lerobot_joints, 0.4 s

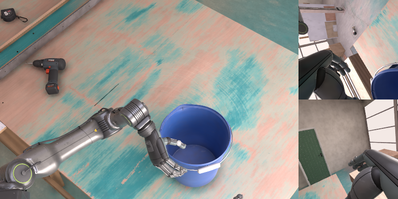R joints 87 20 90 45 -94 64, 727 -4 640, 18 79 -59, 97 -3 26, 114, tips 18 -13 147, 25 124 148, 5 125 149, -15 125 145, -33 123 122. L joints 51 48 116 78 -97 -77, 666 303 353, 83 2 -56, 21 92 34, 69, tips 18 -12 148, 25 -99 150, 5 -100 149, -15 -101 145, -33 -102 130. Torso joints 667. Camera 581 -511 1847, 0 59 -81, 100 -7 -5
{"right_j1.pos": 86.7, "right_j2.pos": 19.9, "right_j3.pos": 89.7, "right_j4.pos": 45.1, "right_j5.pos": -94.1, "right_j6.pos": 64.3, "right_grip.pos": 100, "right_thumb_x.pos": 17.8, "right_thumb_y.pos": -12.7, "right_thumb_z.pos": 147.0, "right_index_x.pos": 25.1, "right_index_y.pos": 124.1, "right_index_z.pos": 148.4, "right_middle_x.pos": 4.7, "right_middle_y.pos": 124.6, "right_middle_z.pos": 149.1, "right_ring_x.pos": -14.9, "right_ring_y.pos": 125.1, "right_ring_z.pos": 144.7, "right_little_x.pos": -33.4, "right_little_y.pos": 123.0, "right_little_z.pos": 122.4, "left_j1.pos": 50.6, "left_j2.pos": 48.5, "left_j3.pos": 115.5, "left_j4.pos": 77.7, "left_j5.pos": -96.8, "left_j6.pos": -77.4, "left_grip.pos": 61, "left_thumb_x.pos": 18.0, "left_thumb_y.pos": -12.4, "left_thumb_z.pos": 148.3, "left_index_x.pos": 24.9, "left_index_y.pos": -99.3, "left_index_z.pos": 149.6, "left_middle_x.pos": 4.9, "left_middle_y.pos": -99.6, "left_middle_z.pos": 149.1, "left_ring_x.pos": -14.8, "left_ring_y.pos": -100.6, "left_ring_z.pos": 144.7, "left_little_x.pos": -32.8, "left_little_y.pos": -102.4, "left_little_z.pos": 130.3, "t1.pos": 667.3}

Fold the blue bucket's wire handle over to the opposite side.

{"right_j1.pos": 86.6, "right_j2.pos": 19.9, "right_j3.pos": 89.6, "right_j4.pos": 45.2, "right_j5.pos": -94.0, "right_j6.pos": 64.2, "right_grip.pos": 100, "right_thumb_x.pos": 17.7, "right_thumb_y.pos": -12.6, "right_thumb_z.pos": 147.0, "right_index_x.pos": 25.1, "right_index_y.pos": 124.1, "right_index_z.pos": 148.4, "right_middle_x.pos": 4.7, "right_middle_y.pos": 124.6, "right_middle_z.pos": 149.1, "right_ring_x.pos": -14.9, "right_ring_y.pos": 125.1, "right_ring_z.pos": 144.7, "right_little_x.pos": -33.4, "right_little_y.pos": 122.9, "right_little_z.pos": 122.4, "left_j1.pos": 49.6, "left_j2.pos": 42.0, "left_j3.pos": 110.8, "left_j4.pos": 69.6, "left_j5.pos": -102.4, "left_j6.pos": -83.4, "left_grip.pos": 50, "left_thumb_x.pos": 18.0, "left_thumb_y.pos": -20.0, "left_thumb_z.pos": 148.3, "left_index_x.pos": 24.9, "left_index_y.pos": -91.6, "left_index_z.pos": 149.6, "left_middle_x.pos": 4.9, "left_middle_y.pos": -90.8, "left_middle_z.pos": 149.1, "left_ring_x.pos": -14.8, "left_ring_y.pos": -91.8, "left_ring_z.pos": 144.7, "left_little_x.pos": -32.8, "left_little_y.pos": -94.6, "left_little_z.pos": 130.3, "t1.pos": 667.2}
